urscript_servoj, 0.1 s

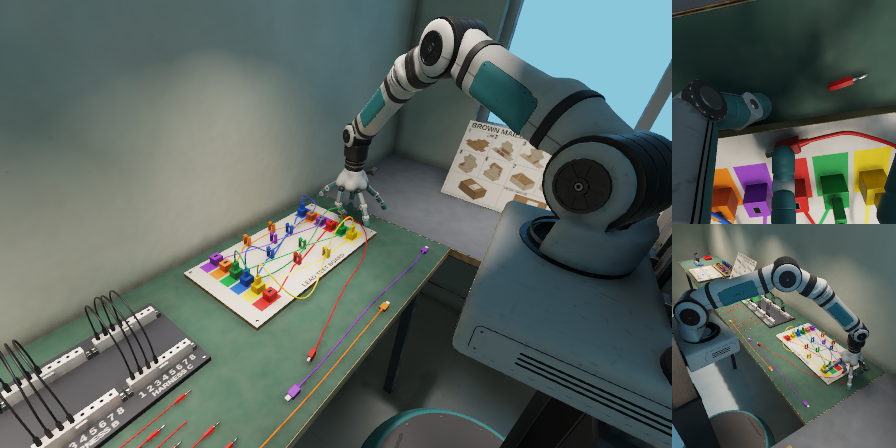R joints 33 65 71 2 45 -144, 605 -348 800, 0 2 -100, -35 94 2, 94, tips 0 -28 146, 111 -36 129, 69 94 130, -12 15 145, -110 -36 130. Torso joints 735. Base. Camera 162 532 1367, 41 -74 -54, -85 -52 7
servoj([0.5761, 1.1370, 1.2325, 0.0288, 0.7779, -2.5204])
rq_move(104)
set_thumb([0.000, -0.028, 0.146])
set_index([0.111, -0.036, 0.129])
set_middle([0.069, 0.094, 0.130])
set_ring([-0.012, 0.015, 0.145])
set_little([-0.110, -0.036, 0.130])
set_torso([0.735])
set_base([0.000, 0.000, 0.0000])

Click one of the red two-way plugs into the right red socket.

servoj([0.5752, 1.1388, 1.2344, 0.0269, 0.7750, -2.5180])
rq_move(100)
set_index([0.112, -0.036, 0.129])
set_middle([0.069, 0.095, 0.129])
set_ring([-0.015, 0.019, 0.148])
set_little([-0.111, -0.036, 0.129])
